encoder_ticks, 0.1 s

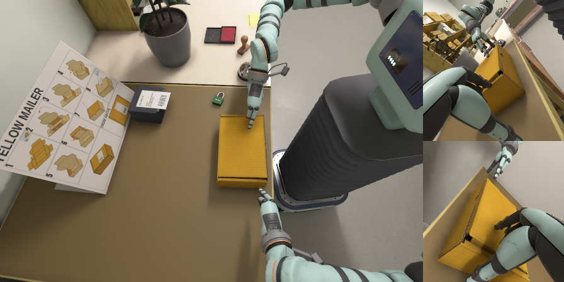R joints 54 50 -56 115 81 -57 21, 428 -45 85, 6 13 -99, 42 90 14, 56, tips 13 -7 104, 13 86 105, 6 37 63. L joints 30 49 -13 86 136 -101 -39, 456 250 80, 1 -31 -95, -3 95 -31, 60, tips 13 11 103, 13 -88 104, 5 -37 62. Torso joints 317. Base. Camera 568 319 680, 1 -44 -90, -99 12 -7
2658,2621,1406,3354,2970,1394,2285,56,13,-7,104,13,86,105,6,37,63,2391,2604,1896,3031,3598,900,1607,60,13,11,103,13,-88,104,5,-37,62,317,0,0,2048

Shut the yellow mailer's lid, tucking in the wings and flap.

2650,2616,1402,3351,2959,1399,2281,55,13,-7,104,12,85,105,6,37,63,2391,2604,1896,3031,3598,900,1607,61,13,10,103,13,-90,103,5,-37,63,317,0,0,2048
